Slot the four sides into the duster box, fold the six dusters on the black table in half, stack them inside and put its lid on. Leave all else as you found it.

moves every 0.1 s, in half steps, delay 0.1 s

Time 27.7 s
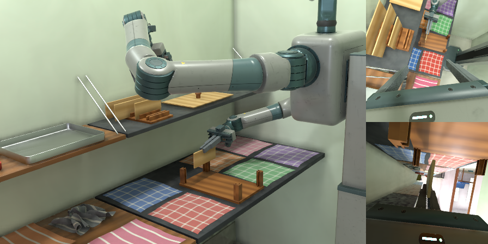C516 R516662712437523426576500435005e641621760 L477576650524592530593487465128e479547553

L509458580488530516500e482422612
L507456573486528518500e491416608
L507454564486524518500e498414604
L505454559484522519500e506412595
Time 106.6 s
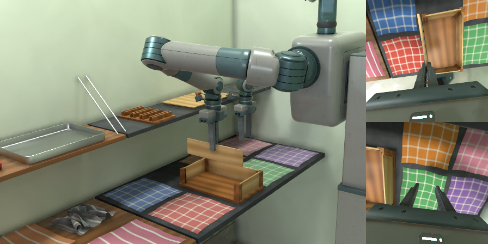C516 R571666762500600500564500577055e651577783 L527654677500600499565501576005e480546622

L473580538e508560529
L477558529e505546519
L484534519e503528512
Le501514504
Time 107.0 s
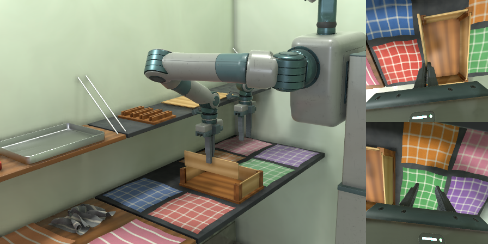C516 R571666762500600500564500577055e651577783 L523667683500600499565501576005e481554626

hold
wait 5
L499498498
hold
hold
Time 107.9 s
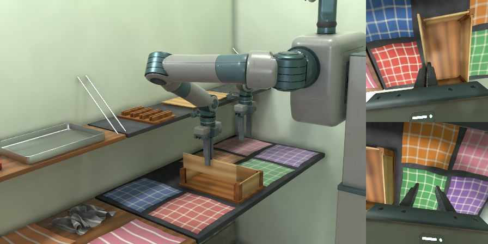C516 R571666762500600500564500577055e651577783 L522668684499600500565501576005e481555626

L499500498
L499502498502500499500
L502504499
L501506498
L501506498
hold
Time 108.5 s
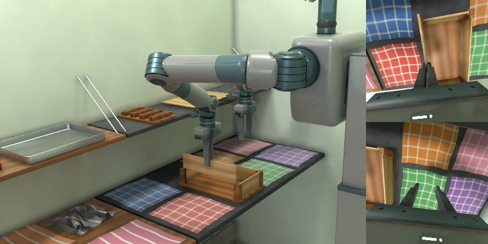C516 R571666762500600500564500577055e651577783 L522669684500600501565500576005e481555626

L499502498
hold
L501500498
hold
hold
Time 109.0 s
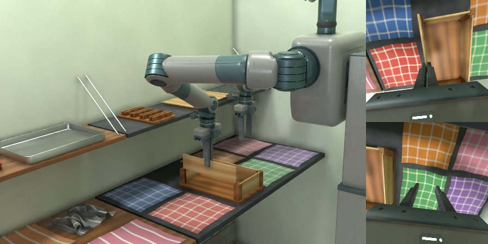C516 R571666762500600500564500577055e651577783 L522670684500600501565500576005e481556626

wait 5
L501500496
hold
L501502496
L501502498
L501504498
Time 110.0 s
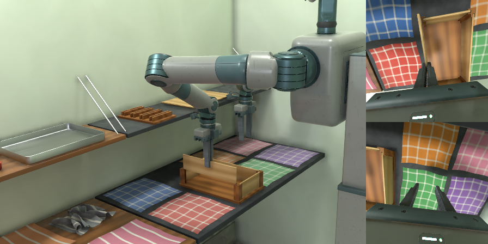C516 R571666762500600500564500577055e651577783 L522670684500600501565500576005e481556626

hold
L499504498
L499504498
hold
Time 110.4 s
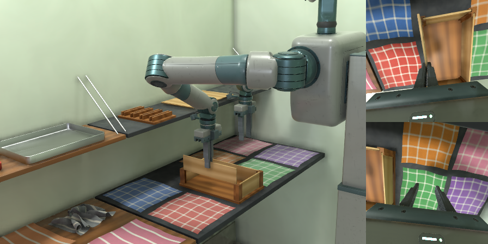C516 R571666762500600500564500577055e651577783 L522671684500600500565500576005e481557626

L501504498
L501498498500500500500
hold
hold
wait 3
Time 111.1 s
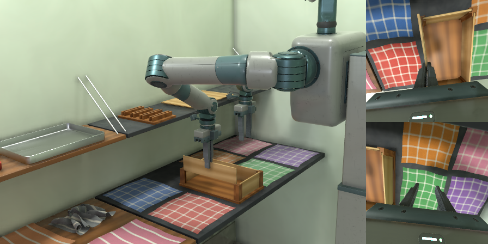C516 R571666761500600500564500577055e651577783 L522671684500600500565500576005e481557626

L499498498502500501500
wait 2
L499498498
hold
L498498499
L499500498
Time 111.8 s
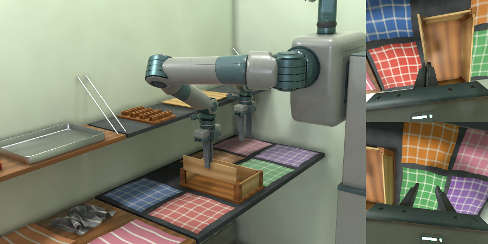C516 R571666762500600500564500577055e651577783 L521671684500600501565500576005e481557625

L499502498
hold
L499504498
L499504498
L501504498
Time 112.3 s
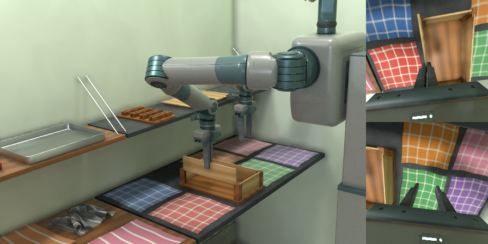C516 R571666762500600500564500577055e651577783 L521672684500600501565500576005e481558625

L501504498
L501504498
L501504498
L501504498
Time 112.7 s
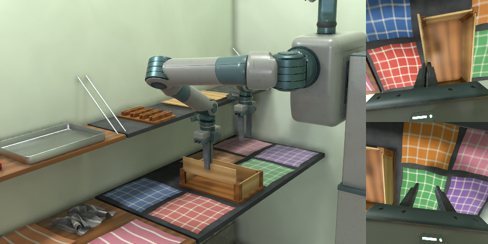C516 R571666762500600500564500577055e651577783 L521673684500600501565500576005e481558626

L501504498
hold
hold
hold
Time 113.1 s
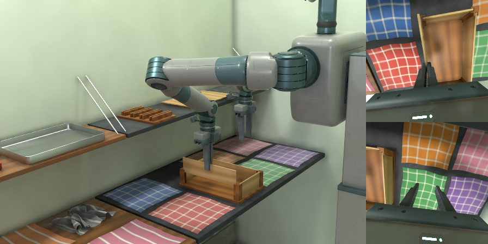C516 R571666762500600500564500577055e651577783 L521674684500600501565500576005e481559626

hold
L501502498
L501506498
L501510498
L499512498
L499512498
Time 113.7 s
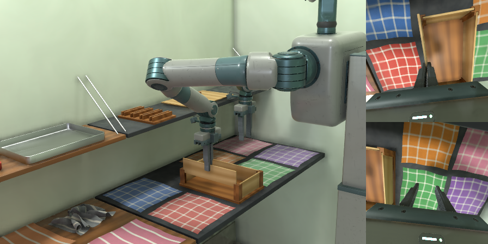C516 R571666762500600500564500577055e651577783 L522675684500600501565500576005e481560626

L499512498
L501512498
L501514498
L501514498
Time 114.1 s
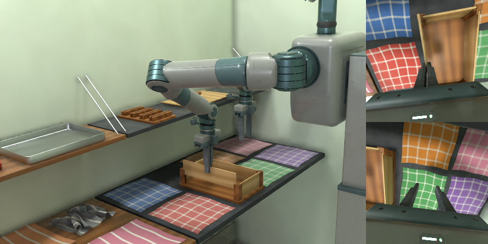C516 R571666762500600500564500577055e651577783 L521677684500600501565500576005e481562626

L501514498
L501512498
L501512498
L501512498
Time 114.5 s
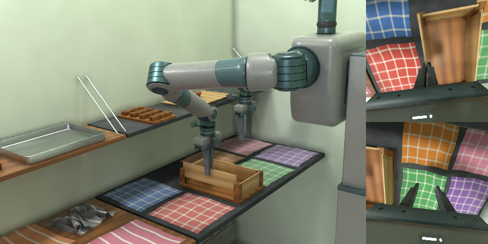C516 R571666762500600500564500577055e651577783 L522679684500600501565500576005e481564626

L499512498
L499512498
L501512498
L501514498
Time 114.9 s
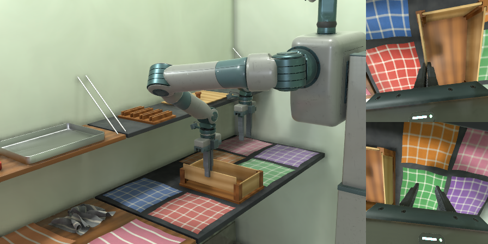C516 R571666762500600500564500577055e651577783 L521682684500600501565500576005e482565627

L501514498
L499514498
L499512498e504506507
L501512498
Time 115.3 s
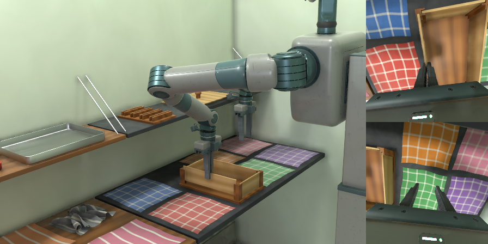C516 R571666762500600500564500577055e651577783 L522684684500600501565500576005e482567627

L501512498
L501512496
L501512496
L501514496
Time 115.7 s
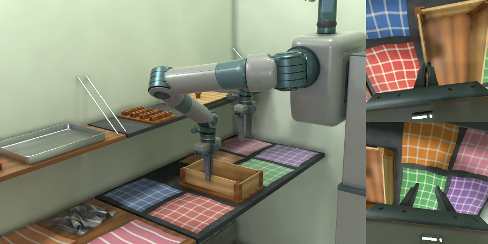C516 R571666762500600500564500577055e651577783 L522686684500600501565500576005e482568628

L501514498
hold
hold
L501504498
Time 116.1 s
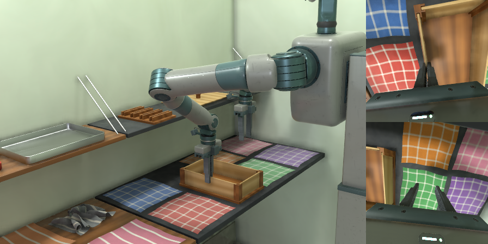C516 R571666761500600500564500577055e651577783 L522688684499600501565500576005e483569628

hold
hold
L499498498
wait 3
L501498498500500500517
hold
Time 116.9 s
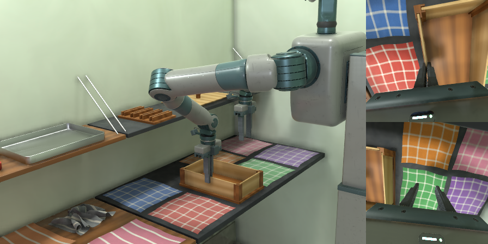C516 R571666762500600500564500577055e651577783 L521688684500600501565500576009e483569628

hold
hold
hold
hold
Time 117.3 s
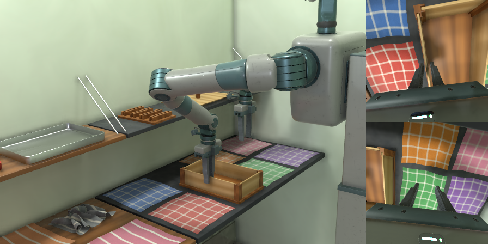C516 R571666762500600500564500577055e651577783 L522688684500600501565500576022e483569628

L499476498500500500504
L499454498500500500508
L499432498
L501426496
